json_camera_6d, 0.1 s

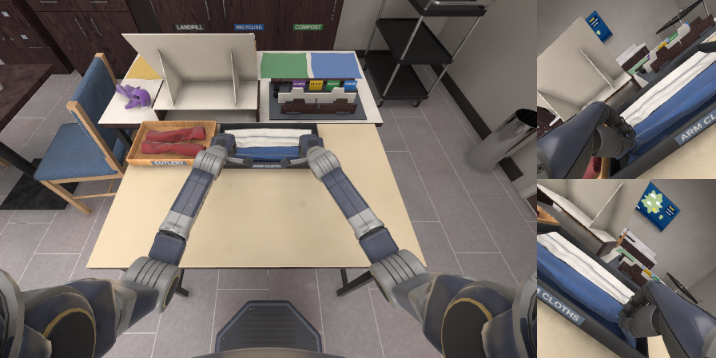R 122 -92 845, -3 24 97, -6 -97 24, 0, tips 13 38 126, 20 52 126, 3 51 125, -13 47 122, -27 49 110. L -133 -95 847, 2 24 97, -7 97 -24, 0, tips 15 -41 125, 24 -52 126, 4 -51 125, -13 -47 122, -27 -49 109. Base. Head 0 56. Camera 707, 0 -56 -83
{"right": {"position": [0.122, -0.092, 0.845], "rotation": [-0.997, 0.056, -0.044, -0.065, -0.968, 0.242], "gripper": 0.000, "thumb": [0.013, 0.038, 0.126], "index": [0.020, 0.052, 0.126], "middle": [0.003, 0.051, 0.125], "ring": [-0.013, 0.047, 0.122], "little": [-0.027, 0.049, 0.110]}, "left": {"position": [-0.133, -0.095, 0.847], "rotation": [0.997, 0.059, -0.039, -0.067, 0.969, -0.239], "gripper": 0.000, "thumb": [0.015, -0.041, 0.125], "index": [0.024, -0.052, 0.126], "middle": [0.004, -0.051, 0.125], "ring": [-0.013, -0.047, 0.122], "little": [-0.027, -0.049, 0.109]}, "base": [0.000, 0.000, 0.000], "head": [0.000, 0.979]}

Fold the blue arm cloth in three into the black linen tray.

{"right": {"position": [0.122, -0.093, 0.844], "rotation": [-0.998, 0.055, -0.042, -0.063, -0.966, 0.249], "gripper": 0.000, "thumb": [0.016, 0.050, 0.121], "index": [0.020, 0.046, 0.123], "middle": [0.004, 0.050, 0.124], "ring": [-0.013, 0.051, 0.122], "little": [-0.028, 0.053, 0.110]}, "left": {"position": [-0.132, -0.095, 0.847], "rotation": [0.997, 0.062, -0.036, -0.069, 0.967, -0.245], "gripper": 0.000, "thumb": [0.016, -0.051, 0.121], "index": [0.021, -0.046, 0.123], "middle": [0.004, -0.050, 0.124], "ring": [-0.013, -0.051, 0.122], "little": [-0.028, -0.053, 0.109]}, "base": [0.000, 0.000, 0.000], "head": [-0.001, 0.979]}
